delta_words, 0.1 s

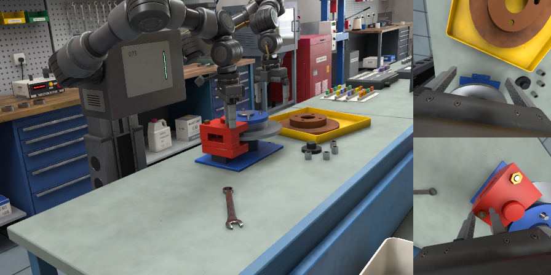R 50 315 1198, 0 100 0, -22 0 98, 32. L 217 317 1482, 0 100 0, 72 0 -69, 110. Base. Camera 459, -2 29 96, 100 7 0

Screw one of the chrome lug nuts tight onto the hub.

R left 1 up 6 L right 2 up 4 near 5 ccw 1 close 40 B500500500
